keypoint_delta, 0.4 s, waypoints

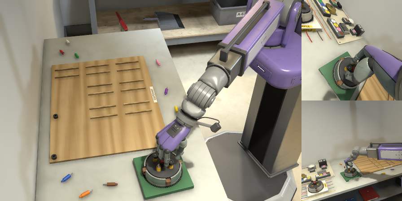R 67 894 721, 1 100 2, -81 1 -59, 11, tips 15 26 122, 15 69 123, 6 35 84, -9 30 77, -18 31 68. Base. Camera 1847, 0 67 74, 100 0 0

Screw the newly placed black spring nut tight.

R499499502475501514523501479t500500500i500500500m500501502r499500500l500501502 B500500500
